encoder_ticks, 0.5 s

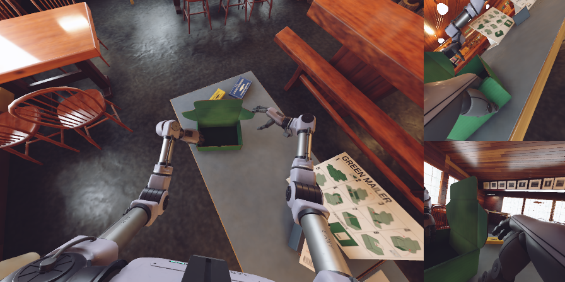R joints 35 13 58 81 -72 -49, 635 -175 940, 1 68 -74, 72 50 48, 80, tips 14 0 124, 25 94 125, 5 94 125, -15 95 121, -38 94 107. L joints 17 0 82 44 -90 -83, 496 144 822, 8 -12 -99, -8 99 -12, 3, tips 15 -53 123, 23 -72 125, 5 -71 123, -13 -70 121, -33 -70 109. Torso joints 526. Base. Head 8 68. Camera 216 8 1613, 36 5 -93, 14 -99 0
2449,2200,2711,2968,1233,1492,80,14,0,124,25,94,125,5,94,125,-15,95,121,-38,94,107,2243,2052,2977,2547,1024,1102,3,15,-53,123,23,-72,125,5,-71,123,-13,-70,121,-33,-70,109,526,0,0,2048,2139,2826

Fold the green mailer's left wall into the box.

2244,2213,2954,3053,1383,1430,79,15,0,124,25,95,125,5,95,125,-15,95,121,-38,93,108,2243,2050,2961,2541,1036,1096,0,21,-87,101,21,-51,120,5,-66,122,-13,-67,121,-37,-68,109,525,0,0,2048,2138,2826
